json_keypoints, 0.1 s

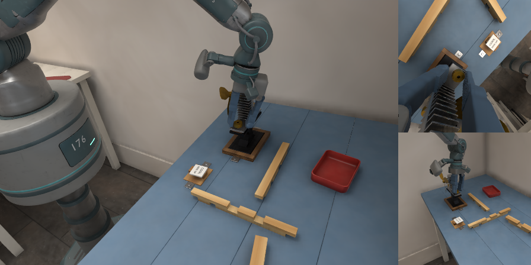R 621 110 925, -24 -2 -97, -97 -10 24, 34. Base. Camera 733 -509 1340, -28 77 -58, 96 25 -12
{"arm": {"points": [649.7, 112.3, 1041.6, 647.3, 112.7, 918.7, 595.1, 107.2, 931.5]}, "base": [0.0, 0.0, 0.000]}

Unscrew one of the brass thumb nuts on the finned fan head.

{"arm": {"points": [646.7, 112.2, 1049.7, 644.5, 112.6, 926.8, 592.3, 107.4, 939.5]}, "base": [0.2, 0.0, 0.000]}
